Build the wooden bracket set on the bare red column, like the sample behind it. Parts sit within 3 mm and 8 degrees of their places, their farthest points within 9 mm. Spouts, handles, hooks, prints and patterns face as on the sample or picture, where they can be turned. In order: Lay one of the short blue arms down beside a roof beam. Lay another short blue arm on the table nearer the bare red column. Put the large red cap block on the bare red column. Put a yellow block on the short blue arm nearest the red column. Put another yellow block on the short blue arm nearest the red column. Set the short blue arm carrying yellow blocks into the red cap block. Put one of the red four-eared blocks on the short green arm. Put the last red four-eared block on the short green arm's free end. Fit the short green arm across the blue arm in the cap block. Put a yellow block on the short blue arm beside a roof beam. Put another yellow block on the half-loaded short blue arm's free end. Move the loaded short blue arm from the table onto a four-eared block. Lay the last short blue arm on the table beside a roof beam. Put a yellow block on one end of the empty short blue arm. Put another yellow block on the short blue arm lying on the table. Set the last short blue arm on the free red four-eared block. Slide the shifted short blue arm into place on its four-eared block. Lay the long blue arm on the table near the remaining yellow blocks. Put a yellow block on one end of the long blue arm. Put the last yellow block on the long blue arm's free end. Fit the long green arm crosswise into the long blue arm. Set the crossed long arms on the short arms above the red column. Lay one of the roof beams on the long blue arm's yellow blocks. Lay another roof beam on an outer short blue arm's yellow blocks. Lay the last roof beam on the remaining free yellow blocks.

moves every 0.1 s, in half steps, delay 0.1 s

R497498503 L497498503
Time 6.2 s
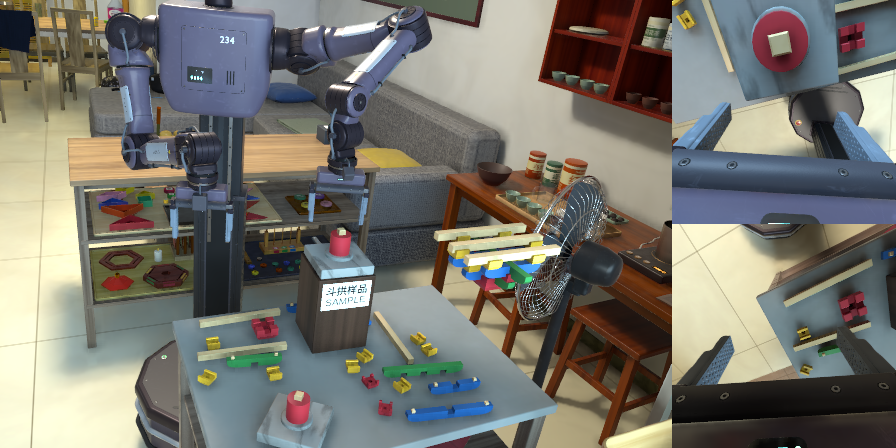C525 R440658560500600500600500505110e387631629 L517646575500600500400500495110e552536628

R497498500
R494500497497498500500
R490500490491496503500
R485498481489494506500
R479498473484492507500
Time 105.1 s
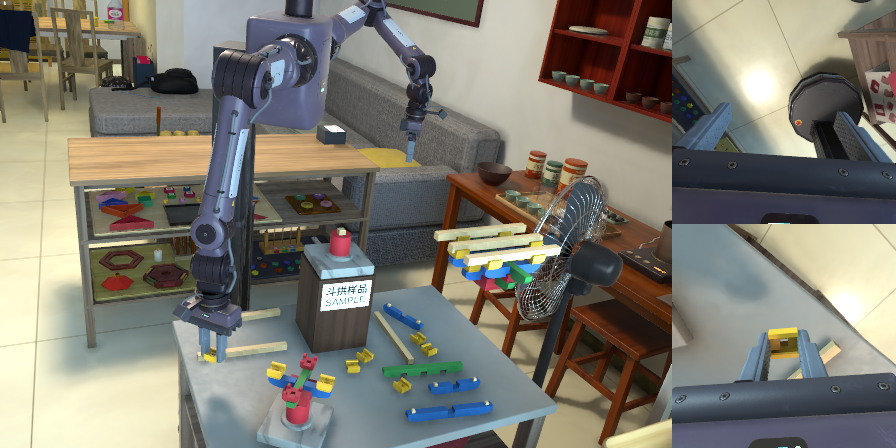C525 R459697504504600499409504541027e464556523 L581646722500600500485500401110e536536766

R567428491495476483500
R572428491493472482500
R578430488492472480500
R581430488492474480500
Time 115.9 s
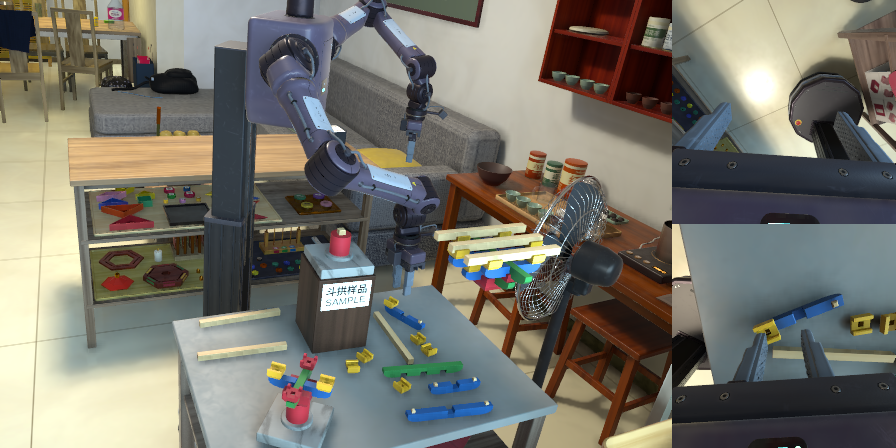C525 R567695584505600497545495411035e510600540 L581646722500600500485500401110e536537767

R520490472501536493500
R519492468501534493500
R515498461501534493500
R509502455501536493500
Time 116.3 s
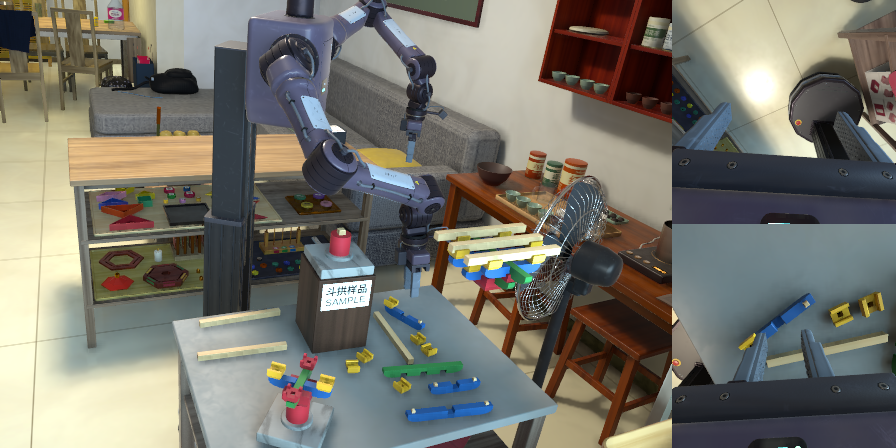C525 R572693578510599495519493402035e508600539 L581646722500600500485500401110e536537767

R505506448501534493500
R505510442504534493500
R499518434506536494500
R492522424506536494500
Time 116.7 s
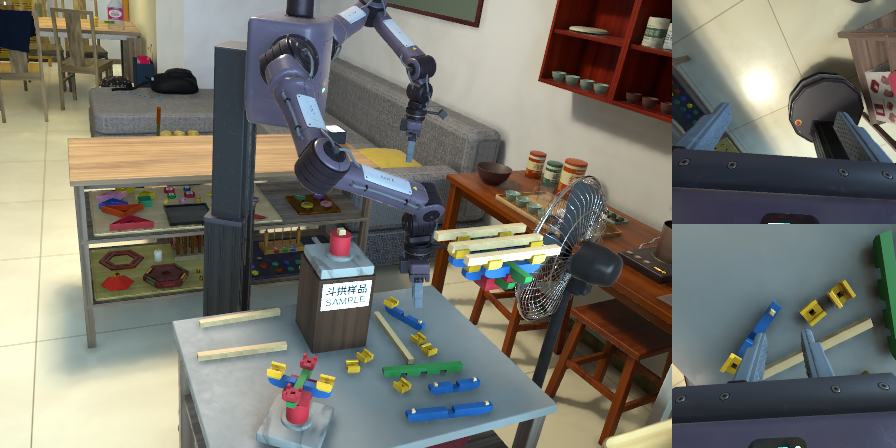C525 R574695567513599494491495400035e504598536 L581646722500600500485500401110e536537767

R485522419506534494500
R477520416506534497500
R460516416508534500500
R447508417510532504500
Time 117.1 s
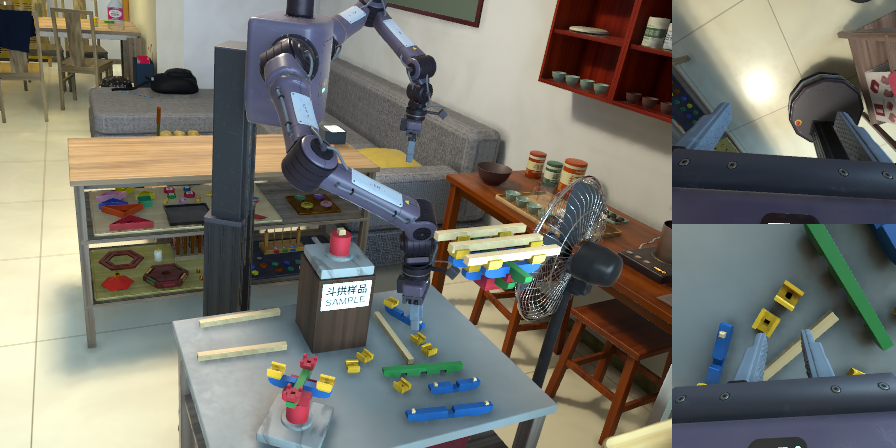C525 R571700549514599495464500407035e497596533 L581646722500600500485500401110e536537767

R433498426511530509500
R422492437513526510500
R417492455514522517500
R422494475517522523500
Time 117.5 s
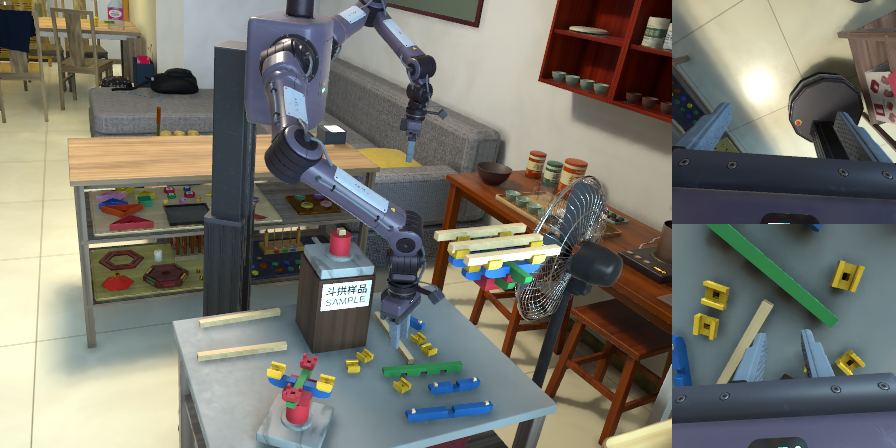C525 R557700532508600501444505418035e488590528 L581646722500600500485500401110e536537767

R441500502517522523500
R459506524515520524500
R474510528512520521500
R483512522508518517500
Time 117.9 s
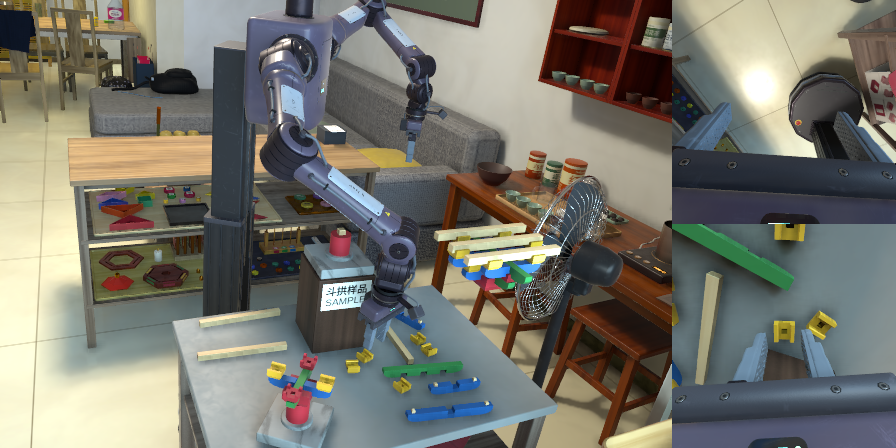C525 R544701531492599513430504429035e488590528 L581646722500600500485500401110e536536766

R487514515506510511500
R490516510504502507500
hold
hold
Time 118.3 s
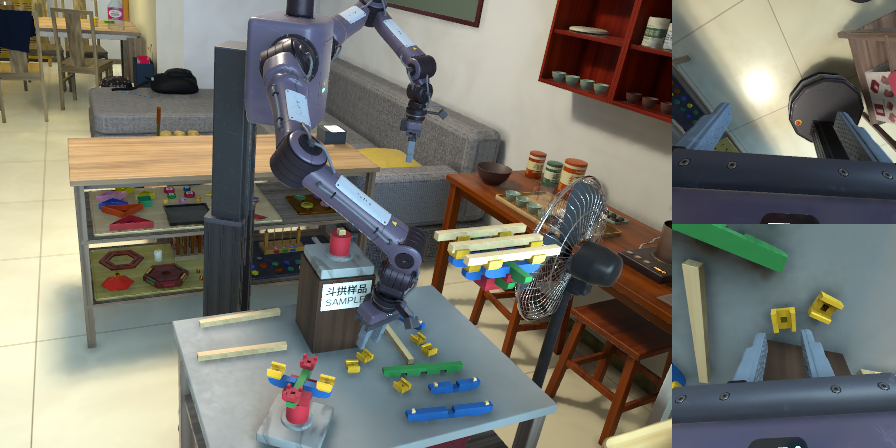C525 R541704535483597520424500435035e493595531 L581646722500600500485500401110e536537766

hold
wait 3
R499498504
hold
R499498501
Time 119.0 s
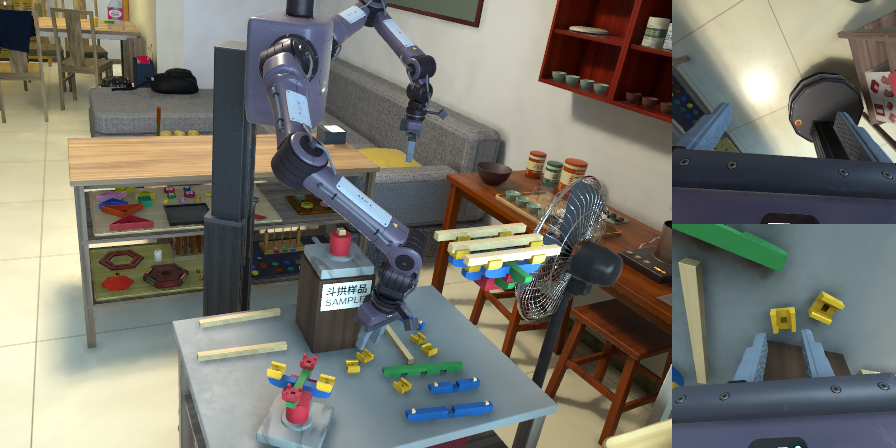C525 R541704535483597520424500435035e493595531 L581646722500600500485500401110e536537766

hold
hold
R497516500
R497532500501498501500
R497538500
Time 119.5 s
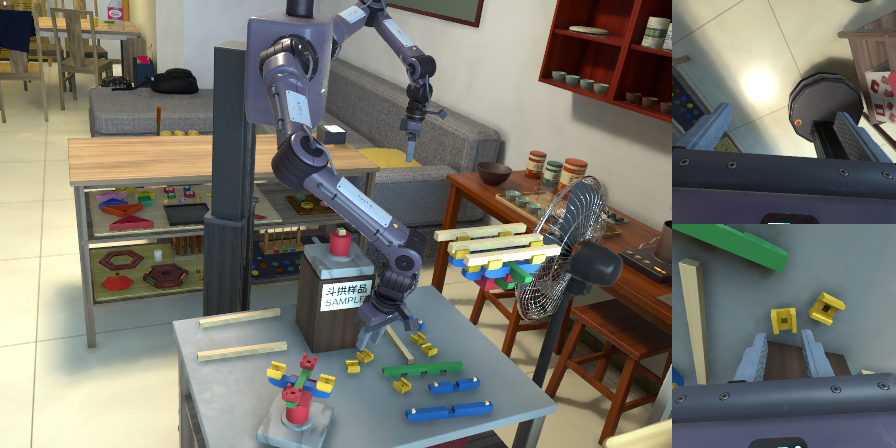C525 R541706535483597519424500435035e494596532 L581646722500600500485500401110e536536766

R497534500500500500465
R499524501
R499512501
R499504501
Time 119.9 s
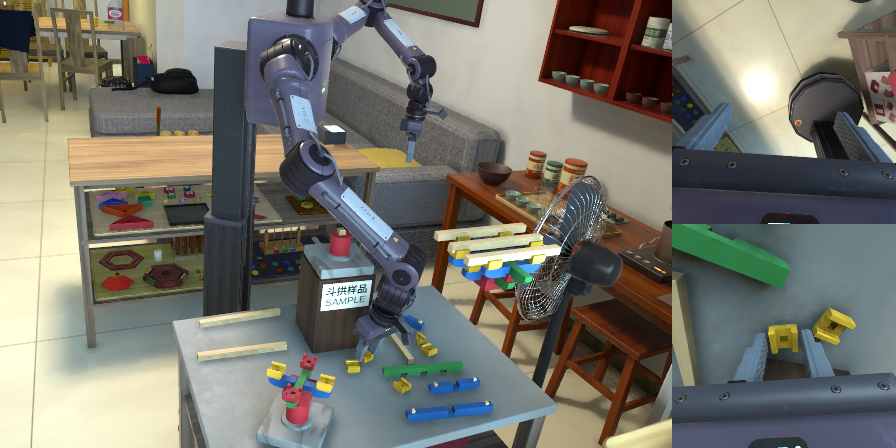C525 R541713535482596520424500435035e497600535 L581646722500600500485500401110e536536766

hold
hold
hold
R497488500
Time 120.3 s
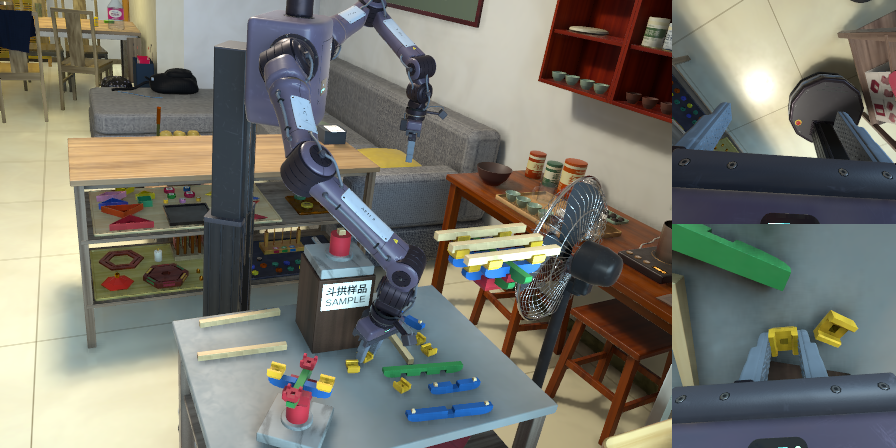C525 R541714535482596520424500434027e498600535 L581646722500600500485500401110e536537766

R497474500
R496458501
R497448500499500499500
R504456493494498491500
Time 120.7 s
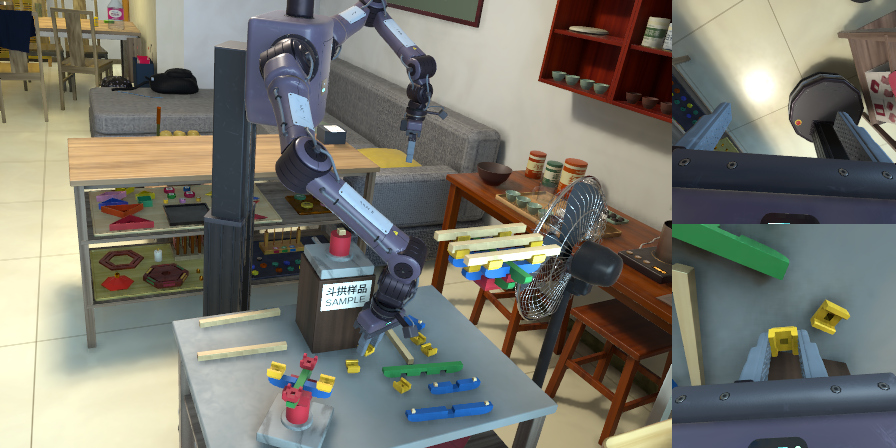C525 R541707534483597520424500434027e495597533 L581646722500600500485500401110e536537766

R514470486492496483500
R524486479488496476500
R534498475483496472500
R550498482482496467500
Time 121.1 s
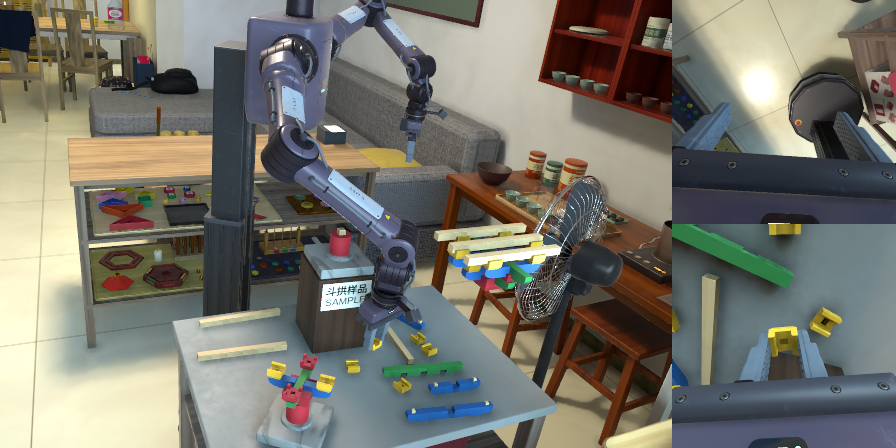C525 R545702531496599511427505432027e488591528 L581646722500600500485500401110e536537766

R564492496481496466500
R578482522482496473500
R584472543486496480500
R577468565492496489500
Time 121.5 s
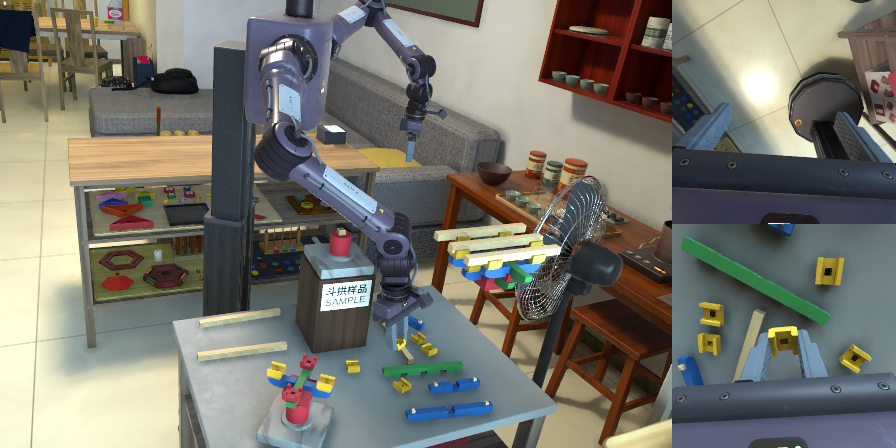C525 R561700532518598498431512429027e485590527 L581646722500600500485500401110e536536766

R563468581497498497500
R546470592503500506500
R534472598507500513500
R526480598511498520500
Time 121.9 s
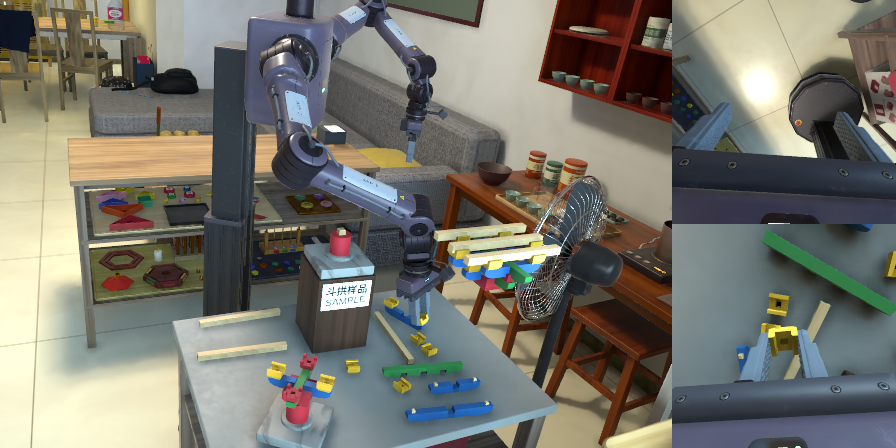C525 R574693551518598498432511428027e493595531 L581646722500600500485500401110e536536766

R522492591515500527500
R515512569517500531500
R507530547518500533500
R500540528517500528500
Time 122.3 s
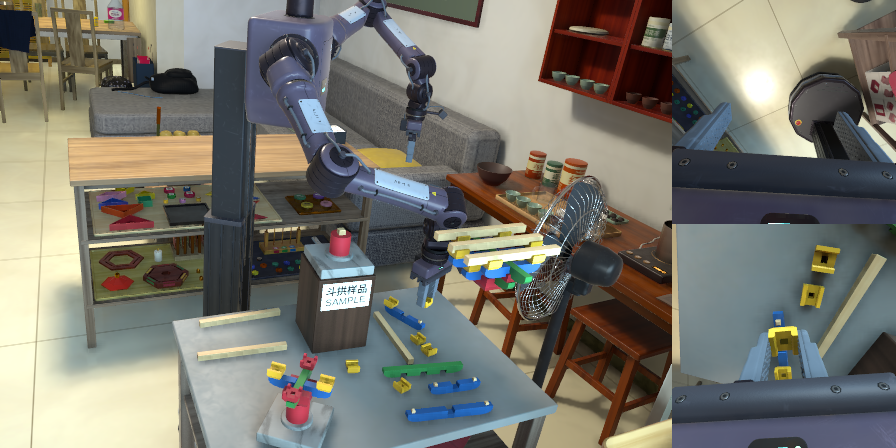C525 R579694568497600509430505428027e510602542 L581646722500600500485500401110e536536766

R496544518514500523500
R496538510508500514500
R496528504503500506500
R496516499
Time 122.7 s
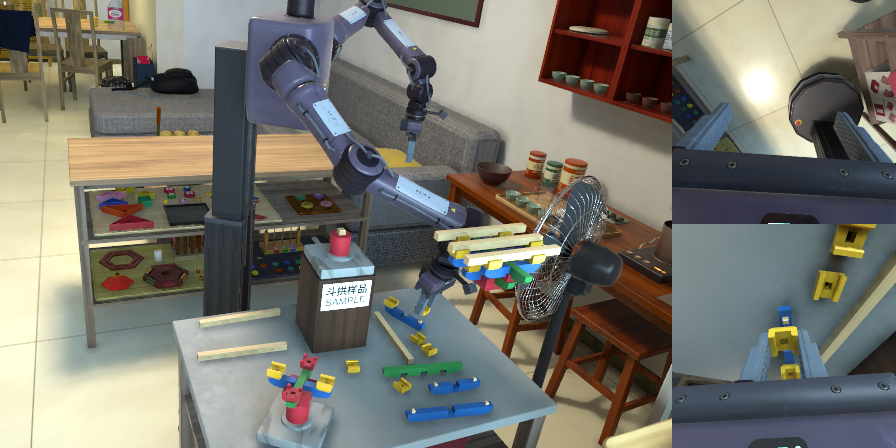C525 R579703572482597518430500429027e524604555 L581646722500600500485500401110e536537767

R496504499500500500500
hold
hold
R497506497501500501500
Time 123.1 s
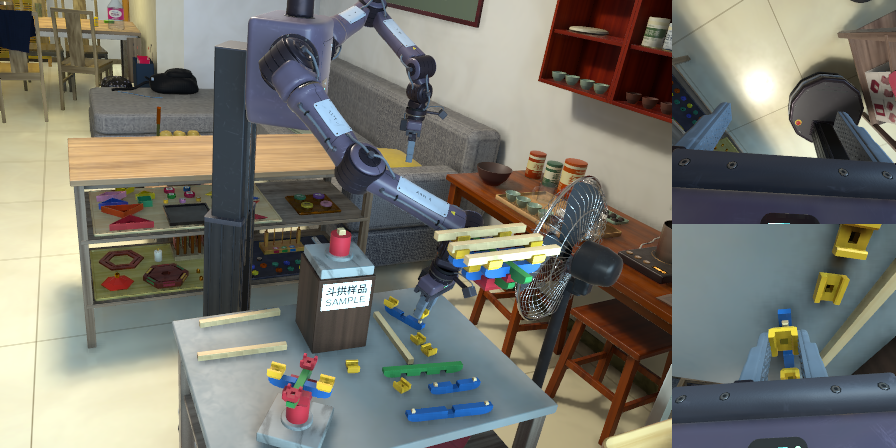C525 R579704572481597518430500429027e526605557 L581646722500600500485500401110e536537767

R497512494
R499510496
R497508497499502501500
R496506501
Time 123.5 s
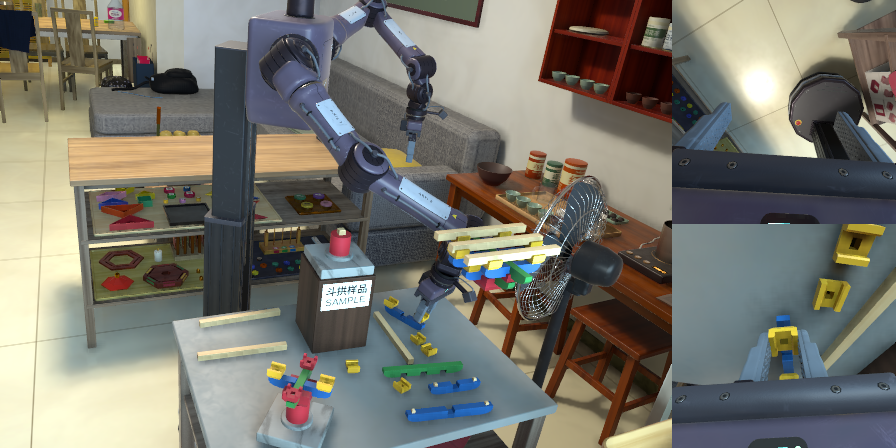C525 R579707571481596519430500429027e527604559 L581646722500600500485500401110e536537767

R496502501500500500500
hold
R496500499
hold
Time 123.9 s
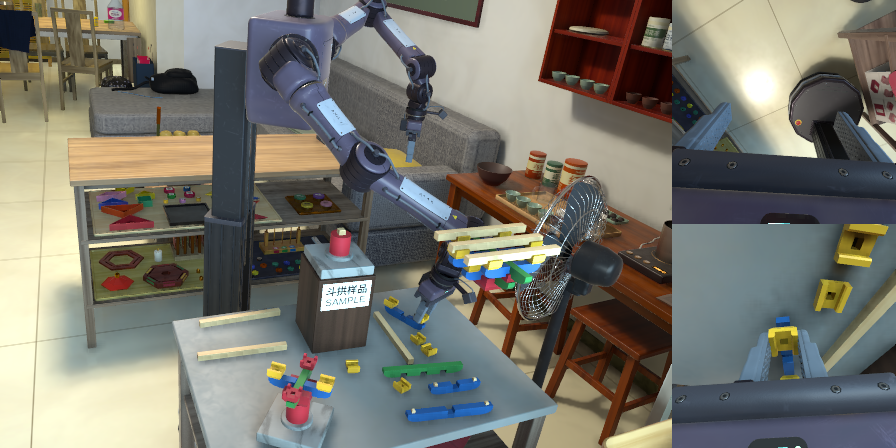C525 R579707572480596519430499429027e528604561 L581646722500600500485500401110e536537767

hold
R494500500500500500511
hold
hold
hold
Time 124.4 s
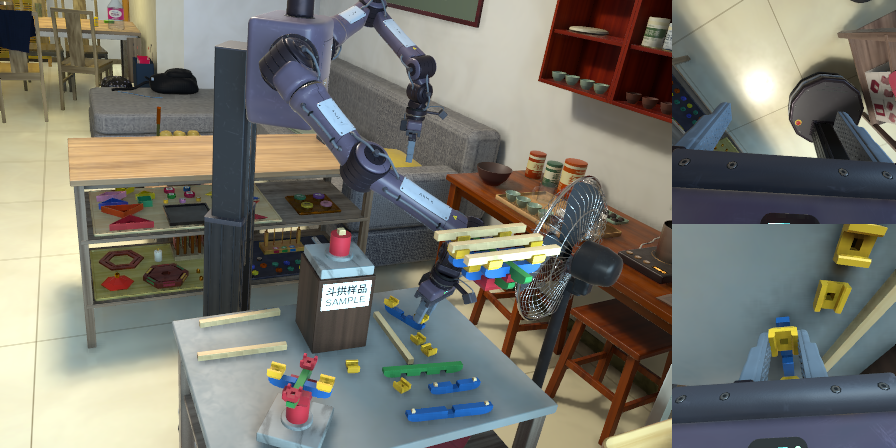C525 R579707571480596519430499429031e528604561 L581646722500600500485500401110e536537767

hold
hold
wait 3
R494496500
hold
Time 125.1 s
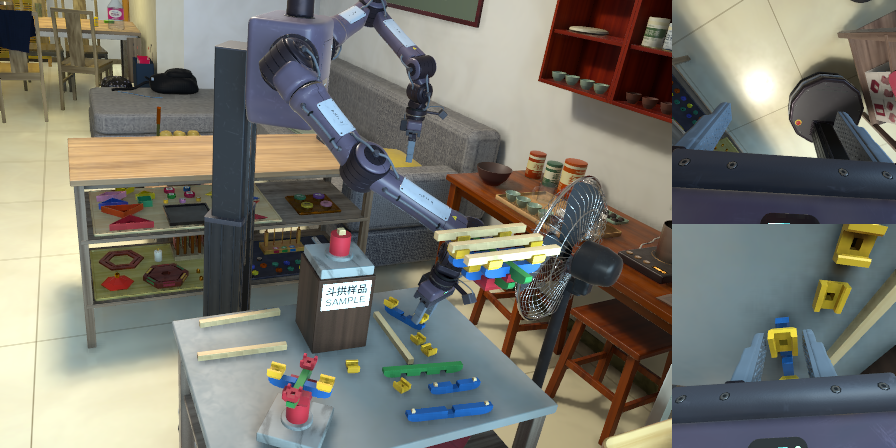C525 R579707571480596519430499429038e528605561 L581646722500600500485500401110e536537767

hold
hold
R497472500
R497452500499500499475
